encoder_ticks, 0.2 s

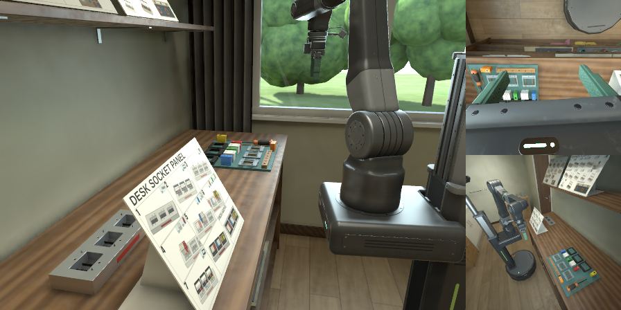R joints 70 26 71 0 83 -70, 167 -489 412, 0 0 -100, 0 100 0, 110. Torso joints 520. Base. Camera 314 854 541, 11 -94 -32, -99 -12 0
2847,2348,2851,2048,2992,1249,110,520,0,0,2048

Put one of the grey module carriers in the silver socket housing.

2847,2348,2851,2048,2994,1249,110,520,7,-48,2017
